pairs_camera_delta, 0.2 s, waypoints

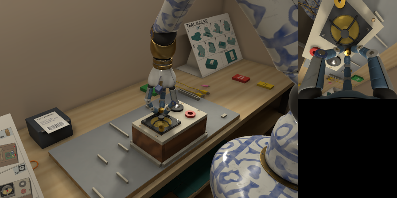R 41 30 857, 0 87 49, -78 -31 55, 23, tips 0 -19 147, 17 9 147, -17 10 147. Base. Camera 584, 0 -87 -49

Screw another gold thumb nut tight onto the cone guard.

rotation rx=-0.4 ry=-42.0 rz=-23.8 grip=-1 index index_x=+0 index_y=+0 index_z=+0 middle middle_x=+0 middle_y=+0 middle_z=+0 | base forward=+0 left=+0 turn_left=+0.0
